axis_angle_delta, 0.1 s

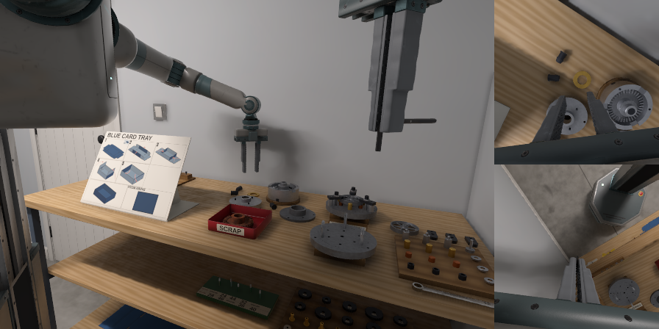R 425 -358 371, 0 0 -100, -6 100 0, 4. L 589 456 120, 0 0 -100, 99 -12 0, 42. Base. Camera 167 -600 390, 35 91 -21, 93 -36 1

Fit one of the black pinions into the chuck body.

right position: 0.0 0.0 0.0; rotation: -0.92 0.37 0.09 0.1; gripper: 0.0
left position: -4.6 3.1 -3.2; rotation: 0.00 0.03 -1.00 7.9
base: 0.0 0.0 0.0
